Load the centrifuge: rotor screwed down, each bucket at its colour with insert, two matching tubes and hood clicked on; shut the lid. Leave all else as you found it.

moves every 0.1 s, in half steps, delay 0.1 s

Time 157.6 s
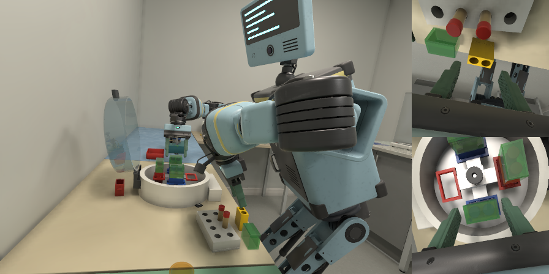C509 R476555462507592463402500480063e508510550 L533569398540591507485499599059e538501324

R479398489528464509500e473418427 L500500498
R465402484545444518500e471404389
R455400476553430528500
R447396474556422537500
R443392473552420548500
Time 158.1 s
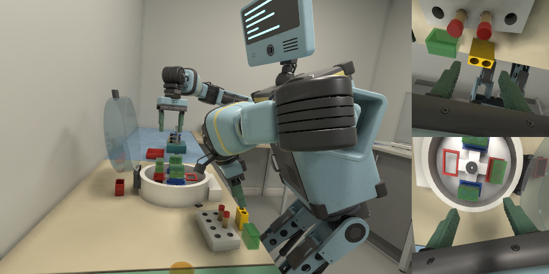C509 R466528457496600503425499434068e503486523 L533569397540591507485499599059e538501324

R439390471545420556500
R434388467535420562500
R432388461527422565500
R432396455517426565500
R430412453509430560500
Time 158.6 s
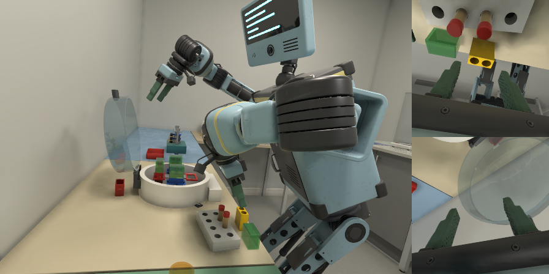C509 R449498447437577507489499401068e509468515 L533569397540591507485499599059e538501324

R424450459502446546500
R423490470497466530500
R437516481497482516500
R457520488
R480514495
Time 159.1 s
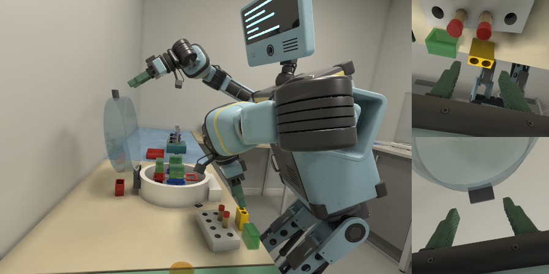C509 R432494439421560486518501402068e507472517 L533569397540591507485499599059e538501324

hold
hold
hold
hold
hold
R488506499
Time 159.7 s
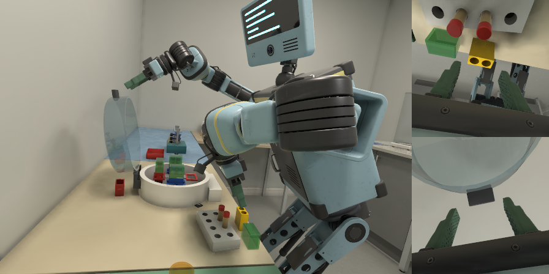C509 R432495439421559486518500402068e507473517 L533569397540591507485499599059e538501324

R476514495498500502500
R460524494498500504500
R448530492500500504500
R450530492
R462526492
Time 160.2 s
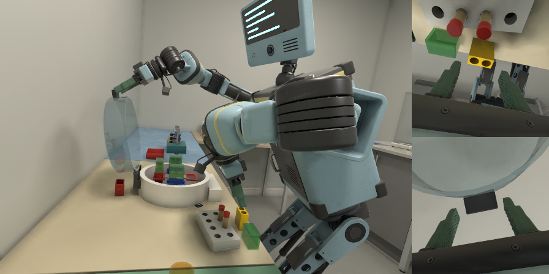C509 R421501437420558485518500402068e505478511 L533569397540591507485499599059e538501324

R478516495
R488508499498500502476
hold
R498500500500500500500
R500500500
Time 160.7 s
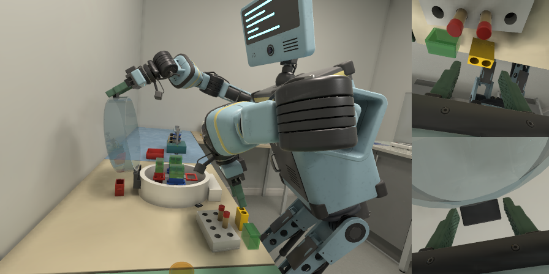C509 R417503437419557485518500402068e505481509 L533569397540591507485499599059e538501324

hold
hold
hold
hold
R502498502500500500493
R516496505500500498500
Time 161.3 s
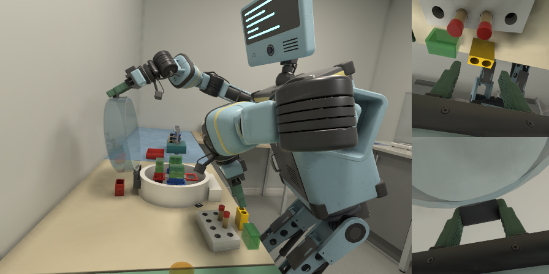C509 R418503437419557485519500402050e505481509 L533569397540591507485499599059e538501323

R536492508502500494500
R571486515503500486500
R601484519503500478500
R623488522505500472500
R633498524505500470500
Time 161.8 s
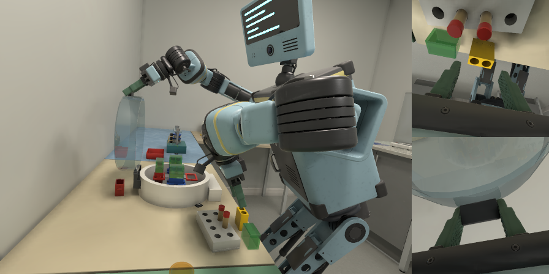C509 R433500439424563486518500402050e506476516 L533569397540591507485499599059e538501323

R641512526506498462500
R639524526506498462500
R633536524504500464500e509486530
R627546522506502466500e505496524
R625558522507498468500e499510522
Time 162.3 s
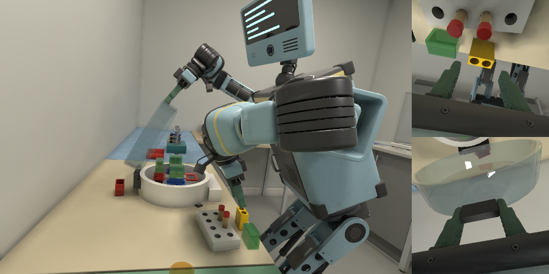C509 R468506446443581490519500402050e509470527 L533569397540591507485499599059e538501323

R621568520505498468500e495518518
R611578519505502468500
R607590517506500464500
R595602516508500466500
R585608514508500466500
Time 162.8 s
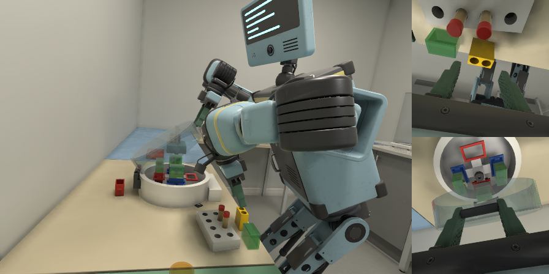C509 R497526451464593494518500402050e508475532 L533569397540591507485499599059e538501324

R571614511505500468500e482560497
R560614509505500470504
R542596506507500476500
R528574505503500480500
R518550503501500486500
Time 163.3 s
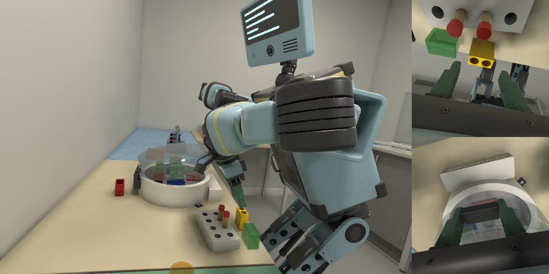C509 R513554454488599497518500402050e503492531 L533569397540591507485499599059e538501323

R512534501504500492500
R510524502502500492500
R508522500
hold
R504506500
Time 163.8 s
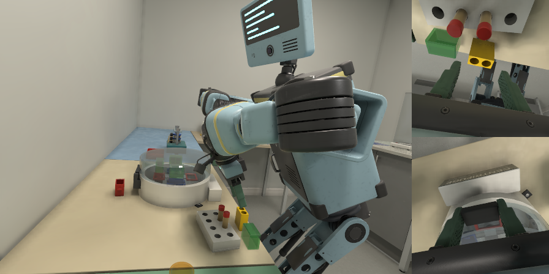C509 R514561455492600498518500402050e502496530 L533569397540591507485499599059e538501323

hold
hold
L486498497500506502500
R504500500 L467496489500512506500e494488504
L437492481499520514500e488484511
L409490472499528520485e486482511
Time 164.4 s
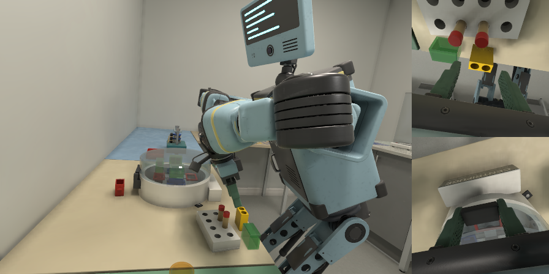C509 R514561455492600498518500402050e502497530 L528569396538592504491499600059e537500324

L388488467501536522500e485484513
L380486463501540524500e486488511
L374484466503540526500e485490515
L376486466505540526500e487492513
L374484470507542526500
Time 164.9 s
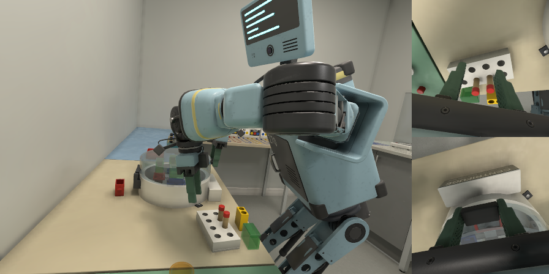C509 R514561455492600499518500402050e502497530 L497565387517599497526498597044e533497327

L375488480509544526500
L378490514511544526500
L388492549513544525500e456506542
L400496579515544523500e450506552
L408498594517542521500e449508560
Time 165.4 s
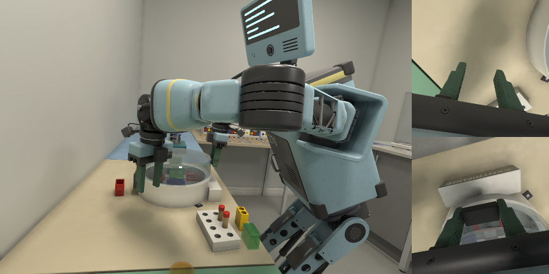C509 R514561455492600499518500402050e502497530 L462562393493600507565499576044e523497337

L413498604519540521500
L415500606521540519500
L417500606523542517500
L421502604523540515500
L434518589519534511500
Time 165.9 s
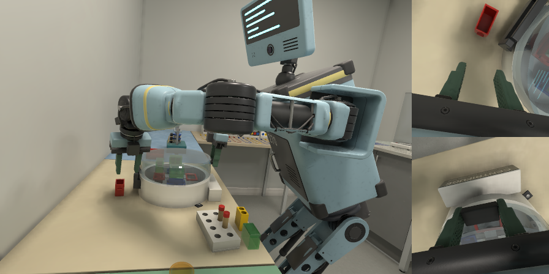C509 R514561455492600499518500402050e502496530 L439562420485594530589499546044e510504358

L449536568516526507500
L472542539510516506500
L491538518e495520520
L498522506e498506506
hold
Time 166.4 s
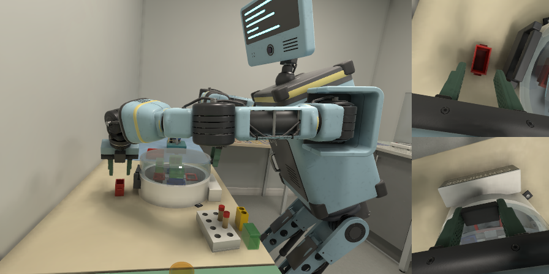C509 R514561455492600499518500402050e502497530 L432571429486591539594500534044e506512369

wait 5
L502498502
hold
hold
hold
L498514508
L497532514
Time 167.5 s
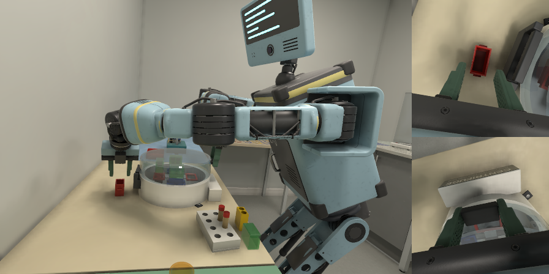C509 R514561455492600499518500402050e502497530 L432571430486591539594500534044e506512369

L495546522
L493548520
L495536516
L496518508500500500481
hold
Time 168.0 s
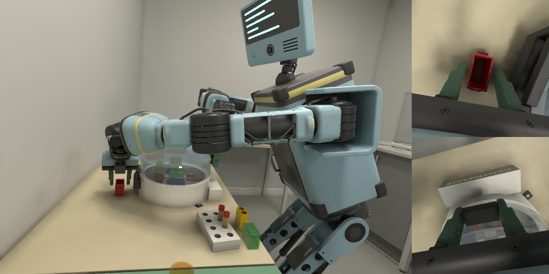C509 R514561455492600499518500402050e502497530 L430581434486591539594500534044e505518377

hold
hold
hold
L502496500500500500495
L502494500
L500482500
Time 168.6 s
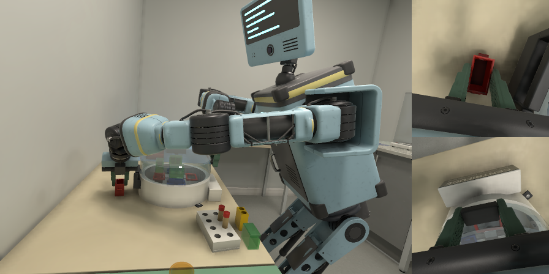C509 R514561455492600499518500402050e502497530 L430581434486591539594500534030e505518377

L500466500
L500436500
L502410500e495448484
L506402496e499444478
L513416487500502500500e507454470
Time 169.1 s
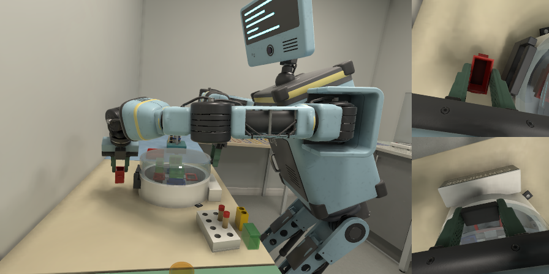C509 R514561455492600499518500402050e502497530 L431564434486591539594500534025e505508373

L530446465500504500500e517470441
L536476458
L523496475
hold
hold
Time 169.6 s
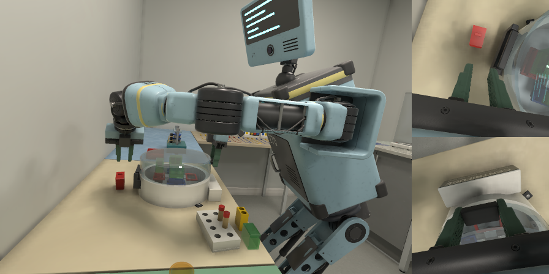C509 R514561455492600499518500402050e502497530 L436556428486591539595500533025e508504363

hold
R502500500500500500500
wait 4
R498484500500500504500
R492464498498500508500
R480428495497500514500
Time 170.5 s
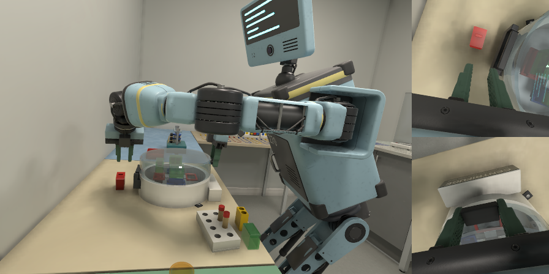C509 R514560455492600498518500402050e502495531 L436557428487591539595500533025e508504363

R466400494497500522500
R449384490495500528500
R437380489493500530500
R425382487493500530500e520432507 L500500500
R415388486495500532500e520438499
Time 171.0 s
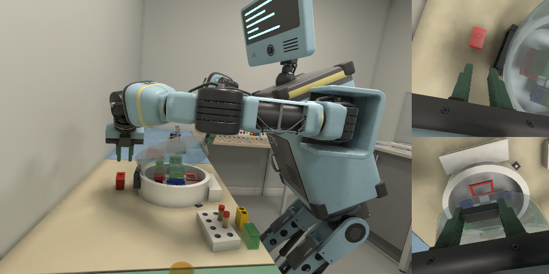C509 R505537453476597495518499402050e505483532 L436556428487591539595500533025e508504363

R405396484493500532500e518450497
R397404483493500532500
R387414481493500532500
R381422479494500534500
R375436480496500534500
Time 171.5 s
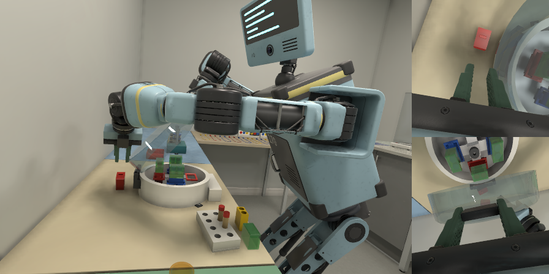C509 R481512448454588491518500402050e509471530 L434557427484591538594502534021e507504363

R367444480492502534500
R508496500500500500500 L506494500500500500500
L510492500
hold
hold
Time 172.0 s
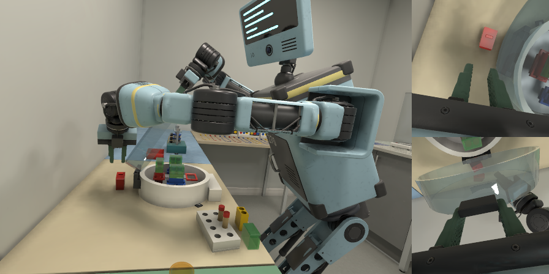C509 R469506446445583490518500402050e508471528 L432557426486592537594501534024e507505366

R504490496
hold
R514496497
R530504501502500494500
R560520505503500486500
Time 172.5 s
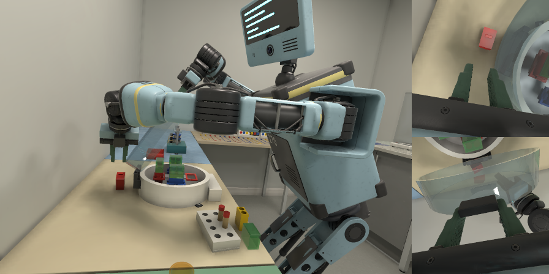C509 R470506446445583490518500402050e509471528 L432557426484591537594502535025e507504365

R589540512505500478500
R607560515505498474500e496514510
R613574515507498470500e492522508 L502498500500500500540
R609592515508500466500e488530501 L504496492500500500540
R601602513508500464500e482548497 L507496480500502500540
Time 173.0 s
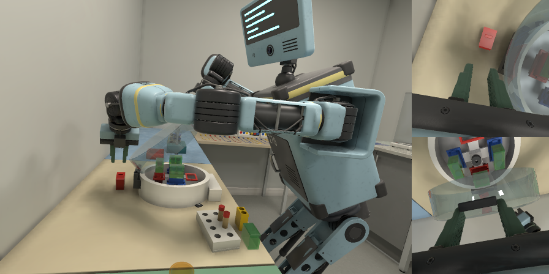C509 R493521451460592493519500402050e507475531 L432557426484591537594502535034e507504365

R589612512504500464500e480564499 L516492451500500500527
R577618510506500466500e480570495 L527486427
R560606507507500472500e484566493 L542480410498496498500
R546588506507498474500e488558495 L560478407496494496500
R534564502505500480500e492540496 L580478416492488494500
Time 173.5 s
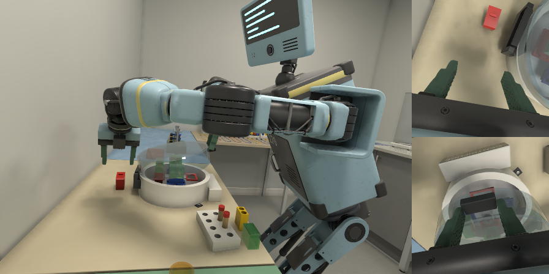C509 R511549454484599497518500402050e503491531 L439554409484592536593502537068e516502346

R526542501503500486500 L597482431488482493500
R522528501502500490500 L605478441486478493500
R520524501502500490500 L610480445486478491500e567478435
R520516501 L614484455485474489500e562478447
R518508501504500492500 L617486471483468487500e558480455
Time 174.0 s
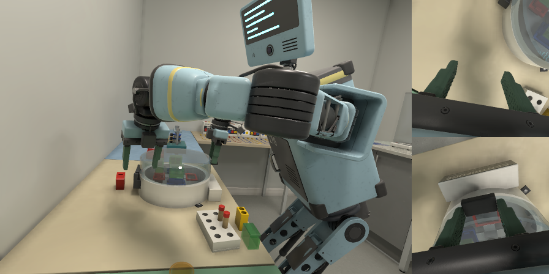C509 R513559454490600498518500402050e502496531 L465549391485596523585501552069e534496327

L620488490483462485500e539484472
L621490508483458483500e525486485
L617496517485458483500e512486495
L605494519489462484500e508484498
L581496516491470486500
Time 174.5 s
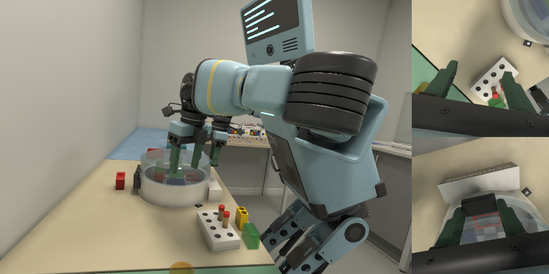C509 R513559454491600498518500402050e502497530 L496547390494600505561500579069e542492322

L555496511494480490500
L530496507498488494500
hold
hold
hold
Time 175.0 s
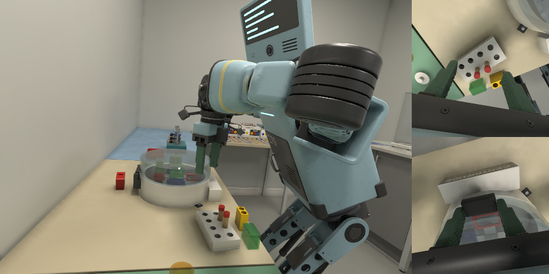C509 R513559454491600498518500402050e502497530 L506547392499600501550499587068e541491322

hold
R516500499502500494518
hold
hold
hold
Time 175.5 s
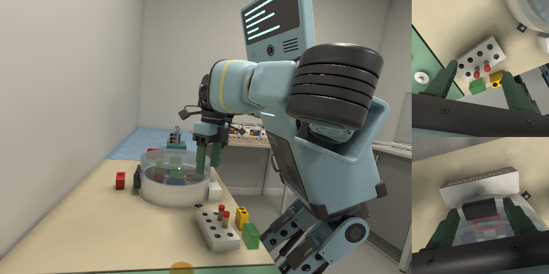C509 R516559454493600499518500402068e502497530 L507546392499600501550499587068e541491322

R498498500
R500484500
R500464500
R500434500 L502500500
R496412502500502498476
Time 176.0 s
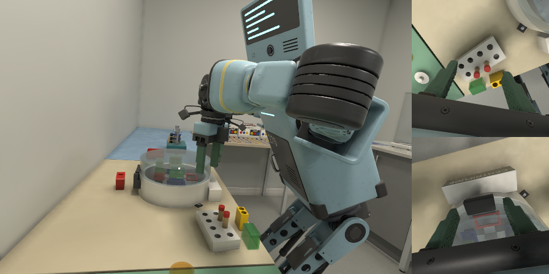C509 R515551454494600499518500402068e503493530 L506546392499600501550499586068e541491322

R491414514500510496500
R481432531502524494500e514464533
R464466552501542488500e516482551
R451496570499558484500
R442516585497570480500
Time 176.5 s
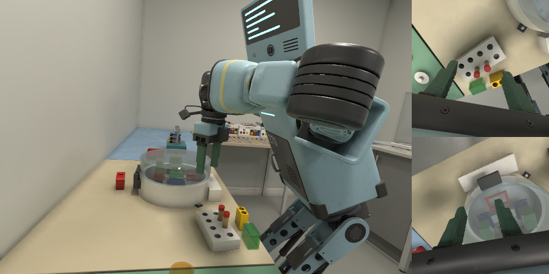C509 R510538463500600500495500400044e506485538 L507547392499600501550499587068e541491322

R438518591495576480500
R436524593491576480500
R434522591489576482500e546526590
R432522589485578485500
R430522587483578487500
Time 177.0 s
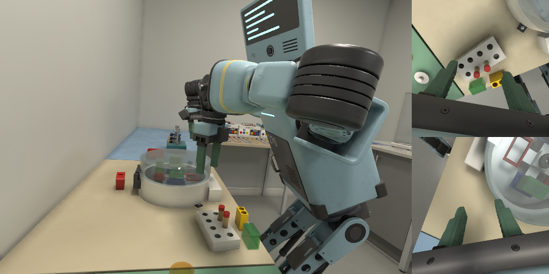C509 R490543489515598483426500433044e518495567 L506546392499600501550499587068e541491322

R430524589481578489500
R430518585482574491500
R435516577484566495500
R447514563486554499500
R464510542490536500500e529504525
